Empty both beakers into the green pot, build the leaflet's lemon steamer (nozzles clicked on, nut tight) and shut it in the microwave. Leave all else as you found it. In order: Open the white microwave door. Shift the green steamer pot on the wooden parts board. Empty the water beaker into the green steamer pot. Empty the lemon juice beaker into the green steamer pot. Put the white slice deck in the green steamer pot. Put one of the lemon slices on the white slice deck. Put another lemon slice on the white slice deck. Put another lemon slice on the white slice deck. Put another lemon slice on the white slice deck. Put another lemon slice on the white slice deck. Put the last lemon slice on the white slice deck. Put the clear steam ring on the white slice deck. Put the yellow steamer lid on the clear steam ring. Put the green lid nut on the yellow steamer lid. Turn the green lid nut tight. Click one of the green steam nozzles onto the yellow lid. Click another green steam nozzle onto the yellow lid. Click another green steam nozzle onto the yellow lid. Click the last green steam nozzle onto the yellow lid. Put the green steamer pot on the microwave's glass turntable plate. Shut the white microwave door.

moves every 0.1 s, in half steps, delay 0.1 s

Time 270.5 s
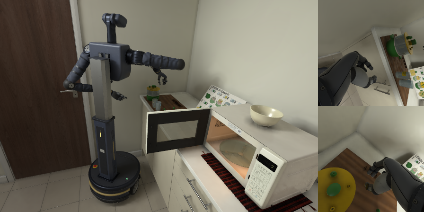C525 R519630657500600500591500541025t515527624i524566625m506567626r490540566l478539560e547567591 L427666638591518464478447418010t515470624i515436625m506456574r490460566l478461559e322621583

R560518421500490500500
R555536428500490500500
R551554434500492500500
R549568438500492500500
R546576442500492500500
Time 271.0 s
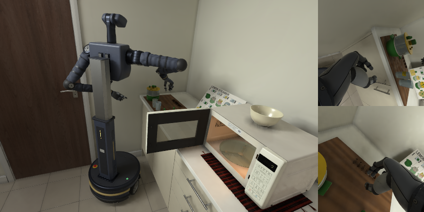C525 R534640637500600500587500549025t515527624i524566625m506567626r490540566l478539560e547562560 L427666638591518464478447418010t515470624i515436625m506456574r490460566l478461559e322621583

R544578442500494500500
R545576440500494500500
R545574440502492499500
R542572443502492499500
R533556455
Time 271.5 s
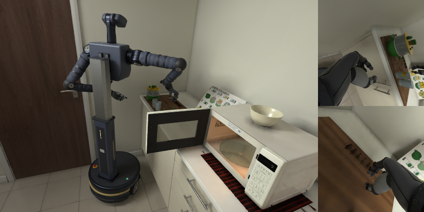C525 R546661621500600500583500555025t515527624i524566625m506567626r490540566l478539560e544559549 L427666638591518464478447418010t515470624i515436625m506456574r490460566l478461559e322621583

R522536470500498500500
R511518487
R503506496
hold
hold
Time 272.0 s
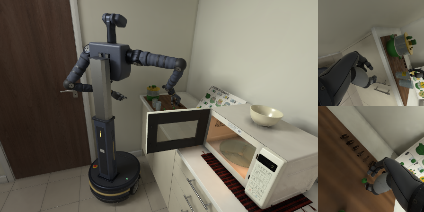C525 R550668615500600500583500556025t515527624i524566625m506567626r490540566l478539560e544560549 L427666638591518464478447418010t515470624i515436625m506456574r490460566l478461559e322621583

R500504500
R500508500
R498514501
R496518502500498500500
R497522499
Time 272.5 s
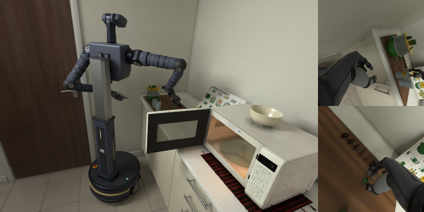C525 R550670616500600500582500557025t515527624i524566625m506567626r490540566l478539560e544561550 L427666638591518464478447418010t515470624i515436625m506456574r490460566l478461559e322621583

R497522499
R498516501
R500510500
hold
hold
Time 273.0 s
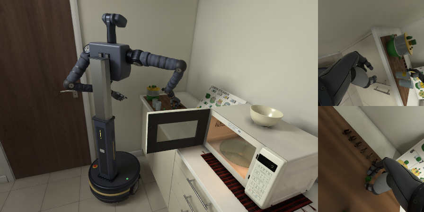C525 R550674615500600500582500557025t515527624i524566625m506567626r490540566l478539560e545563553 L427666638591518464478447418010t515470624i515436625m506456574r490460566l478461559e322621583

hold
Rt500505500i500495500m500494499
hold
Ri500495500m500494500
Rt500504500i500495500m500495500
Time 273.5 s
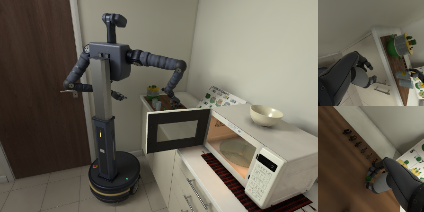C525 R550674615500600500582500557016t515531624i524562625m506562625r490540566l478539560e545563553 L427666638591518464478447418010t515470624i515436625m506456574r490460566l478461559e322621583

Rt500504500
Rt500499500i500499500m500499500
Rt501507498i499497499m500497499r500500499l501500499
Rt501514495i499494497m500494497r500500497l501500497
Rt502520493i498491496m500491495
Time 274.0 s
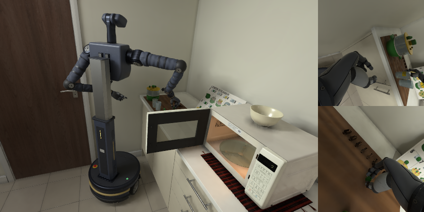C525 R550674615500600500582500557011t515533624i524559626m506559626r490540565l479539559e545563553 L427666638591518464478447418010t515470624i515436625m506456574r490460566l478461559e322621583

Rr500500497
R500494500i498490497m500491496r500500497l501501497
R498486501
R492470506r500500497
R483450516r500501497l500500498
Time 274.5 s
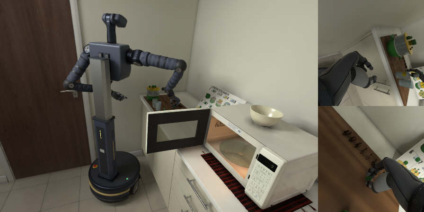C525 R549672616500600500582500557009t516534624i524558625m507558625r490540561l479540555e545563552 L427666638591518464478447418010t515470624i515436625m506456574r490460566l478461559e322621583

R473434530
R460426544t501518494r500501497l500500498
R452424550
R451422553500502500500
R450424556r499501499l500501499
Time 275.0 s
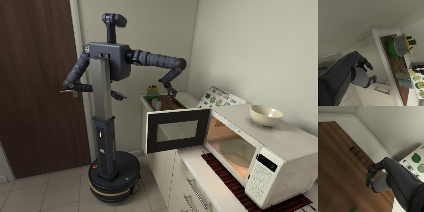C525 R540653626500600500582500557009t516534624i524558625m507558625r490541557l479540552e544559549 L427666638591518464478447418010t515470624i515436625m506456574r490460566l478461559e322621583

R448428555
R445440559t501517494i499491497r500502499
R442458565e519518583
R437476570498502501500
R434490576t500516494i498492497m499492496l500501500
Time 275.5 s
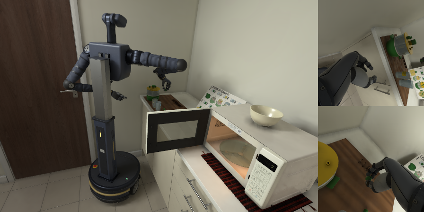C525 R525638642500600500583500556008t516534624i525558625m507558625r490543556l478541551e547563561 L427666638591518464478447418010t515470624i515436625m506456574r490460566l478461559e322621583

R429500576
R430502573t500515495i498493497m499492497
R439504564t501515495
R451510549t501516494i498492497
R469512530m500491496e483512554
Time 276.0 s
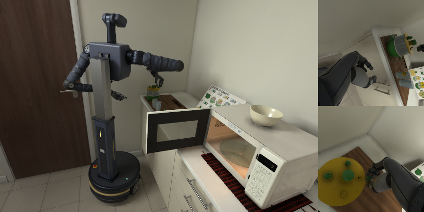C525 R508638661500600499583501556008t515535624i524558625m506558625r490543556l478542551e547570593 L427666639591518464478447418010t515470624i515436625m506456574r490460566l478461559e322621583

R487512514t501517494
R499510503i498491497
hold
hold
hold
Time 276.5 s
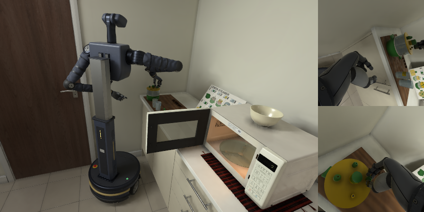C525 R505640664500600499583501555008t515535624i524558625m506558625r490543556l478542551e545572600 L427666638591518464478447418010t515470624i515436625m506456574r490460566l478461559e322621583

hold
R498502501506500494500
R500506500510500490500t502516495i498492497
R500508500509500491500
R500508500
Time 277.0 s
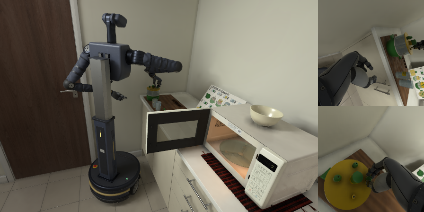C525 R505641664504600504583494555008t515534624i524558625m506558625r490543556l478542551e544573600 L427666638591518464478447418010t515470624i515436625m506456574r490460566l478461559e322621583

R500508500
R500510500
R500512500
R500514500t501515494m499492496
R500516500
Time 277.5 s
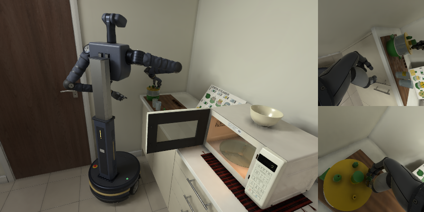C525 R505643664506600506583492555008t516534624i524558625m506557625r490543556l478542551e544575601 L427666638591518464478447418010t515470624i515436625m506456574r490460566l478461559e322621583

hold
R500508500t501517494
R500504500
hold
R500504500
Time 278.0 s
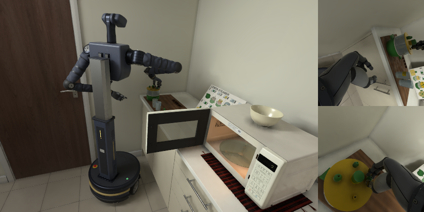C525 R505643664505600505583493555008t516535623i524558625m506557624r490543556l478542551e544575601 L427666638591518464478447418010t515470624i515436625m506456574r490460566l478461559e322621583

hold
hold
Rt500509498i499495499m500496499
Rt500499500i500499500m500499500
Rt500498500i500501500m500502500
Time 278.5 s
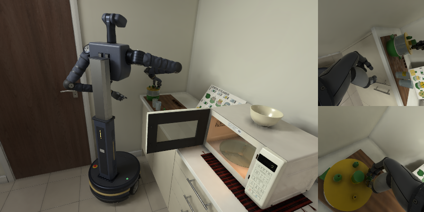C525 R505643664505600505583493555009t516534624i524559625m506558625r490543556l478542551e544575601 L427666638591518464478447418010t515470624i515436625m506456574r490460566l478461559e322621583

R500504500t500497500i500503500m500503500
hold
Ri500502500m500502500
Ri500502500m500502500
Ri500502500m500503500r500499502l500500503
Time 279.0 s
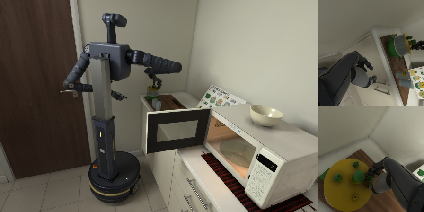C525 R505643664505600505583493555015t516531624i524561625m506561625r490543556l478542551e544575601 L427666639591518464478447418010t515470624i515436625m506456574r490460566l478461559e322621583

R500494500497500504500t500499500i500502500r500498506l501498505
R503484501491500509500t500499501m501502500r500498504l501497504
R503480501491500509500r500497504l501498504
Rr500498503l500500503
R498498501498500501500t500499500r500499503
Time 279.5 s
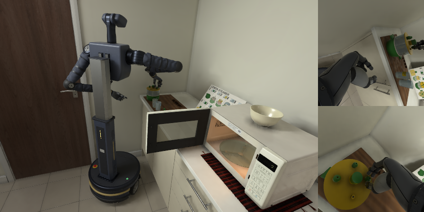C525 R506641664500600501583500555019t515530624i524564625m506564625r490540562l479539557e545573600 L427666638591518464478447418010t515470624i515436625m506456574r490460566l478461559e322621583

R498500501l500500502
Rr500500502
Rt500505500i500495500m500496500r500501502
Rt500505500
Ri500495500m500496500
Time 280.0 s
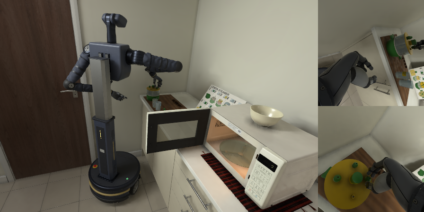C525 R505641664500600500583500555013t515533624i524560625m507561625r491540565l479539559e544573600 L427666639591518464478447418010t515470624i515436625m506456574r490460566l478461559e322621583

Rt500504500i500495500m500496500
Rt500504500i500495500m500496500
Rt500504500i500499500m500496500
Rt500504499i499497499m500499499
Rt501511496i498494498m499496498r500500498l500500499
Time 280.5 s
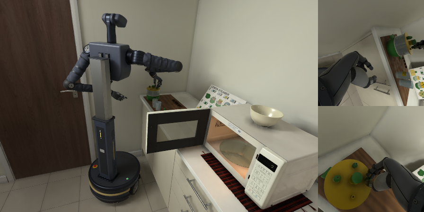C525 R505640664500600500583500555008t515535625i524557626m507558626r491540566l479539559e544573600 L427666638591518464478447418010t515470624i515436625m506456574r490460566l478461559e322621583

Rt501517493i498490496m499492496r500500497l501500497
hold
R500502500m500491496r500500497
R502506499m500490495r500500497l500500498
R502510499t502516494i498491497m500489495l500500498
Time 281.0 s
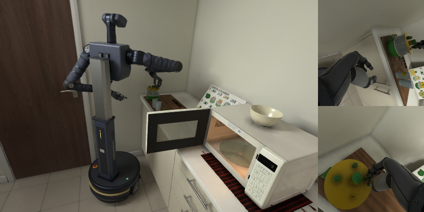C525 R505640664500600500583500555004t515538624i524555625m506558625r491540562l479539556e544573600 L427666638591518464478447418010t515470624i515436625m506456574r490460566l478461559e322621583

R499516498t502518494m499489495r499500497l500500498
R499520498l500501498
R499522498r500501497l500501498
R502520499m500488494r500501498l500501498e497502506
hold
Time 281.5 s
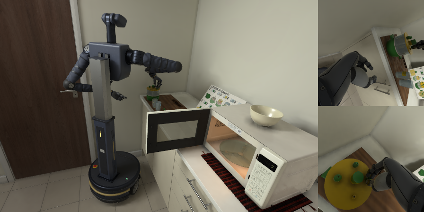C525 R505642664501600501583499555004t514538624i525555625m505558625r490540558l478540553e544574600 L427666638591518464478447418010t515470624i515436625m506456574r490460566l478461559e322621583

R502514499t503518493m500489495r500501499l500501498
R502506499
R500504500
Rr499501499
R502504499
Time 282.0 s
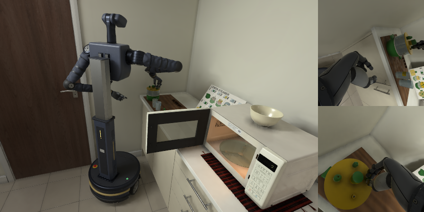C525 R505642664500600500583500555004t515538624i525555625m506558625r490541557l478541551e544573600 L427666638591518464478447418010t515470624i515436625m506456574r490460566l478461559e322621583

hold
hold
Rt501509497i498495498m500494497
Rt500501500i500500501m500501500
Rt500499500i500502500m500502500
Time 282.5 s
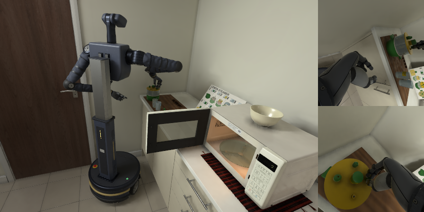C525 R505642664500600500583500555004t515537624i525555625m506558626r490542556l478542551e544573600 L427666638591518464478447418010t515470624i515436625m506456574r490460566l478461559e322621583

Rt500498500i500503500m500503500
Rt500497500i500504499m500504500
R502504499t500492500i501510500m500508500r500499502l500499501
Rt501490500i500511500m500506500r501497503l501498505
Rt501493500i499509500m500503500r500499506l500499504
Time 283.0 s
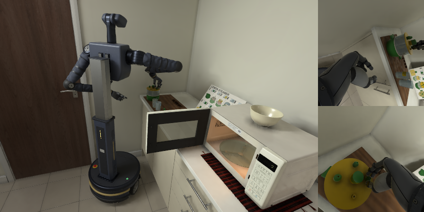C525 R505642664500600500583500555017t515531624i525563625m506565625r490541557l478541551e544573600 L427666639591518464478447418010t515470624i515436625m506456574r490460566l478461559e322621583

Rt500497500i499502500l501498504
Ri499499500r500500503l500499504
R500496500t500501500r500500502l501499504
R500488500r500500502l500501503
R502476495500498500500r500500502l501500502
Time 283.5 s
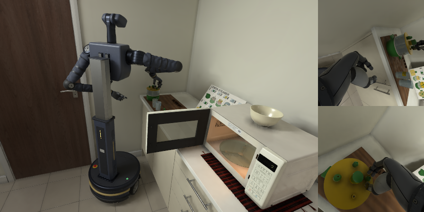C525 R505641664500600500583500555024t515527624i524567625m506566625r490540563l479539559e545573600 L427666639591518464478447418010t515470624i515436625m506456574r490460566l478461559e322621583

R506466486500492500500r500500502
R513468466500482500500r500500502
R521478441500470500500
R528488424500460500500
R531496413500456500500
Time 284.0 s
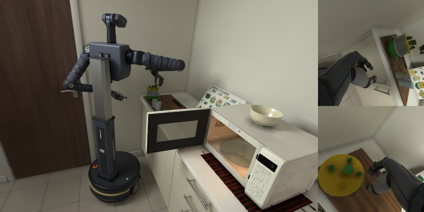C525 R510635653501600500570500572024t515527624i524567625m506566625r490540566l479539560e548566580 L427666639591518464478447418010t515470624i515436625m506456574r490460566l478461559e322621583

R532502411500454500500
R531506413501454502500
R529518419499456503500
R526536425500460500500
R526554434500464500500
